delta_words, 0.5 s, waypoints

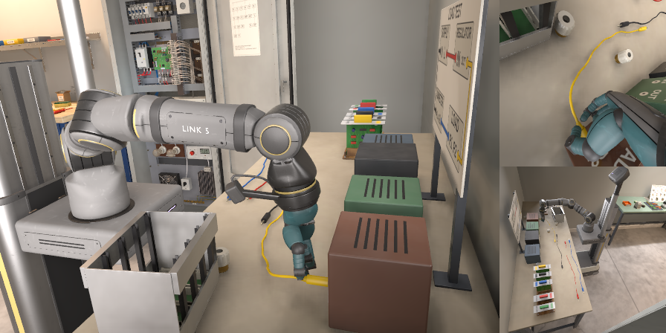R 57 327 466, 9 80 -59, 18 57 80, 7, tips 19 25 89, 16 52 91, 5 38 53. Base. Camera 372, -2 31 95, 100 7 0

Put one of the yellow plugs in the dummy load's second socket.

R left 1 away 1 tipaway 0 open 1t496500501i499502500m500499510 B500500500
